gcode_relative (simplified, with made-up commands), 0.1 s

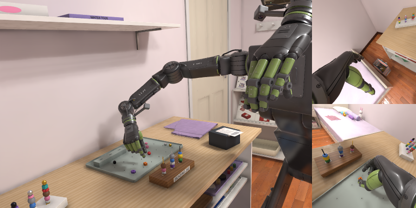R 473 -388 68, -30 25 -92, 64 77 0, 16, tips 15 25 124, 15 68 126, 6 43 74, -10 40 66, -21 39 59. L 509 227 403, 0 0 -100, -100 0 0, 96, tips 15 12 123, 21 -106 124, 4 -106 125, -13 -107 122, -28 -104 102. Base. Camera 933 502 511, -51 -83 -22, -84 53 -7

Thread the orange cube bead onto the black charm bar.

T1 G91 G1 X0.4 Y1.2 Z-1.5 A-1.1 B-2.5 C5.3 S15.1
